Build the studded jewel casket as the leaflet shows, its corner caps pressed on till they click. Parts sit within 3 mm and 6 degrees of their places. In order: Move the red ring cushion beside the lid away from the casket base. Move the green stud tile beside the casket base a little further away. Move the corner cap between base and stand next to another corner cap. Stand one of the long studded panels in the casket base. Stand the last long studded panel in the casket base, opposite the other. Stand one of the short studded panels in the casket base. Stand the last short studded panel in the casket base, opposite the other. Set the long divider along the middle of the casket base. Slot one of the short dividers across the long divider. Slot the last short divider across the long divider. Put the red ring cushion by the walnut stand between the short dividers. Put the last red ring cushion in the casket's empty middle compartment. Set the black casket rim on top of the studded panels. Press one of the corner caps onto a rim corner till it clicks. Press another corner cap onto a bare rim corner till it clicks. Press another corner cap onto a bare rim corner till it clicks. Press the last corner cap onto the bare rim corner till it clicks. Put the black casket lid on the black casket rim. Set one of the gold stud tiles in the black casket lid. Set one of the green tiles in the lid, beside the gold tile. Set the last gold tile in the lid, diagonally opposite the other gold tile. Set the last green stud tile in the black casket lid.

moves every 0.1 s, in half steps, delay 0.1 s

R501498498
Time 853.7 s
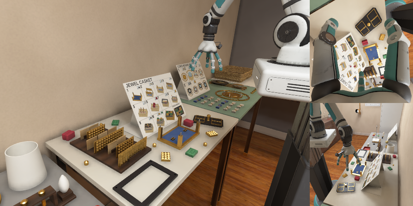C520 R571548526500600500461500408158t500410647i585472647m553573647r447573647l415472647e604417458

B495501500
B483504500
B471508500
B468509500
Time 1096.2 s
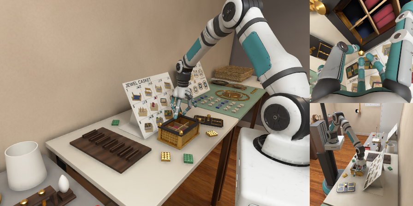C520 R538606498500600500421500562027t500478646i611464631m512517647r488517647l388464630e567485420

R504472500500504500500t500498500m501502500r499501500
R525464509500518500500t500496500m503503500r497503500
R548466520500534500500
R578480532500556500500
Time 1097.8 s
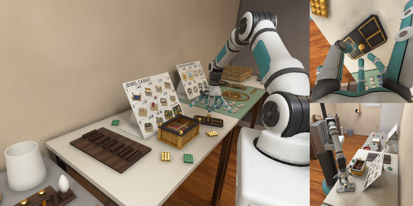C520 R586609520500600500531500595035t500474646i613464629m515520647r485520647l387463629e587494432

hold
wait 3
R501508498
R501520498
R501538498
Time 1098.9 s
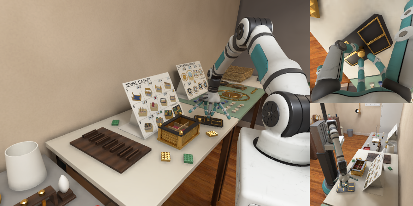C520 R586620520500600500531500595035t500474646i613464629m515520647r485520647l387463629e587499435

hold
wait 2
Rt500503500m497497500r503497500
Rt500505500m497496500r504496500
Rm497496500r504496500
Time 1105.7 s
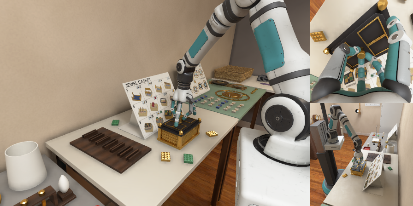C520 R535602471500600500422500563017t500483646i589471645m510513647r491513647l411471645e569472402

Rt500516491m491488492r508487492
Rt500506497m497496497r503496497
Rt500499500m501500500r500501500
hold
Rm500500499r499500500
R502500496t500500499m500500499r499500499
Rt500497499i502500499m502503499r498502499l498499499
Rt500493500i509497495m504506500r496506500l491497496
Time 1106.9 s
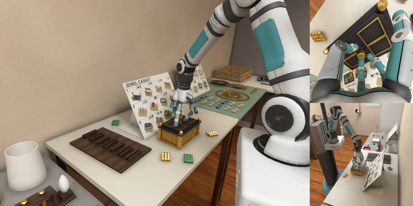C520 R535602471500600500422500563033t500476647i603467637m515520647r486520647l396466636e569472402

Ri507498494l494498495
Ri505498496l496499497
Ri502499498l498499498
R502496501i504499496
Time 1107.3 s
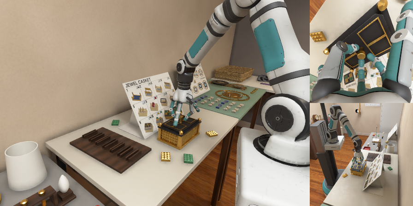C520 R535602471500600500422500563032t500476647i610464632m515520647r486520646l388464630e569472402

R502484501i502499498
R504468500500498500500l498499498
R521450503500490500500
R545444506500480500500t500498500i501500499m500501500r499501500
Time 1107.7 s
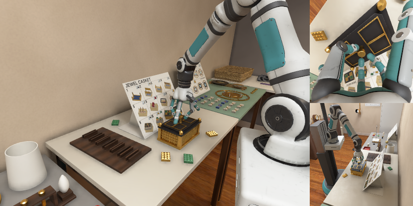C520 R536597471500600500421500561032t500476647i612463630m515520647r486520646l389464631e571470399

R578474515500464500500t500495500m502504500r497504500l499500499
R604510523500452500500t500492500m505507500r495507500
R616530525500446500500t500490500m506508500r494508500
R619534524500446500500t500489500m507509500r494509500
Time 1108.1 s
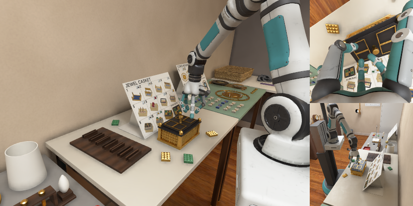C520 R557595476500600500405500532047t500468647i611464631m518525647r481525646l388464630e578469399

R613542523500446500500t500490500i502499498m506509500r494509500
R602550522501450498500
R577564517501464498500
R549572511501478498500m501501500r499501500
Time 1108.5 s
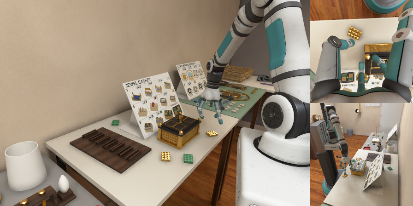C520 R576604480499600500400499500066t500459647i612463629m524533647r476533646l389464631e584473408

R523562504501490498500
R507540499501496498500
R499518497
hold
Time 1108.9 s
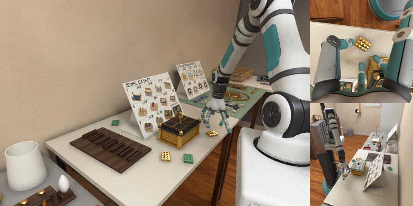C520 R581616481500600499400500492068t500458647i613463629m524534647r475534646l389464631e585477414

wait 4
R499498497
hold
hold
hold
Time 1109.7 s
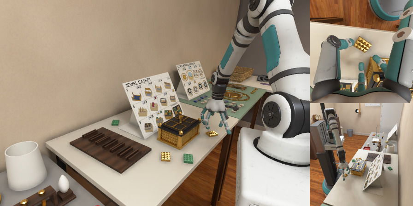C520 R580616481500600500400500493068t500458647i613463629m524534647r475534646l389464631e585477414

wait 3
R500510500
R500522500
R500538500
R500548500502498501500
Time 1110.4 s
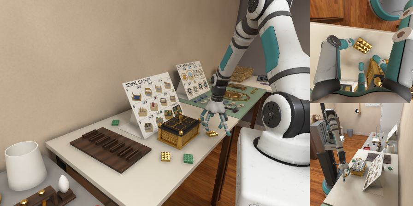C520 R580621481500600500400500493068t500458647i613463629m524534647r475534646l389464631e585479417

R499542497
R499526497
R499512497
R501502498
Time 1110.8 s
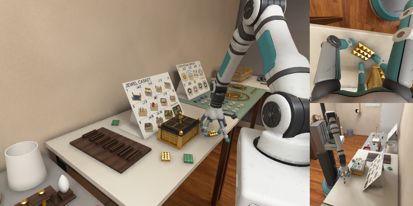C520 R580627481500600500400500492068t500458647i613463629m524534647r475534646l389464631e584483421

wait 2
Rt500502500m499498500r501499500
Rt500506500m497495500r503496500
Rt500509500m495493500r505493500
Rt500510500m494491500r506492500
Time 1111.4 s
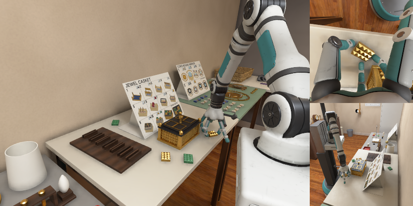C520 R580627481500600500400500492058t500464647i613463629m522530647r478531647l389464631e584483421

Rt500511500m493491500r507491500
Rt500502499m499498499r500499500
Rt500506497i498501502m497495497r501499499l500500499
Rt500510494i495502505m495492495r502497497l503501503
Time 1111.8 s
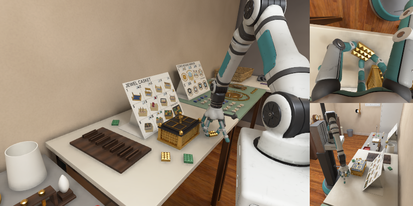C520 R580627481500600500400500492050t500468647i613463629m520529647r482525646l389464631e584482421

Rt500511495i493503506m494490496r504495497l506502505
Rt500511496i493502506m493489496r504495498l506502505
Ri494502505m493488496l506502505
Ri494502505r502498499l506502504
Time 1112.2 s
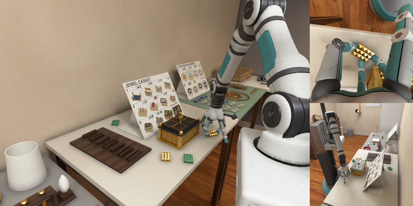C520 R580627481500600500400500492046t500469646i605466636m520529647r484522645l396466637e584483421

Rl504501503
R500496500
R500484500
R501466498
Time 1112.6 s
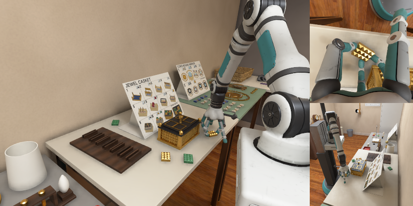C520 R580626481500600500400500492046t500470646i601467640m520529647r484522645l401468640e585482420

R499434497i499500501m493487495
R496406495
R484388491500496500500
R470384484498490499500m493486495r503499499
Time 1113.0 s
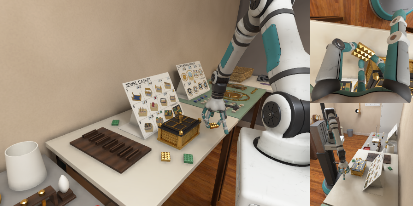C520 R579609481500600501400500491046t500470646i599468640m520529647r484522644l400467640e585473409

R445396472498484499500
R423412462500478500500
R406436455500472500500
R397454450499468502500
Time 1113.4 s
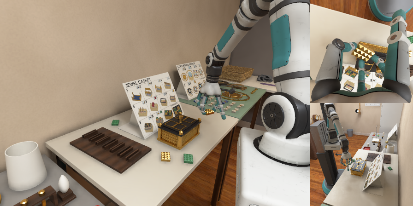C520 R564590474500600501403501475046t500470646i599468640m521529647r485522644l400467640e581466394

R390466447497466501500
R389476448497466501500
R396502452499470502500
R408530459499474502500
